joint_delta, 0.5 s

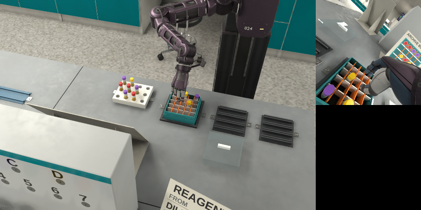R joints 62 75 -69 114 50 -64 59, 493 -319 94, 2 2 -100, 98 -21 2, 27, tips 13 19 104, 20 59 105, 5 59 105, -8 33 55, -18 33 50. Torso joints 666. Base. Camera 1581 -300 1158, -69 -8 -72, -11 99 -1

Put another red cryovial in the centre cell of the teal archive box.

R472600517361598597378499t500500500i500500500m500500500r500500501l500500500 B500500500
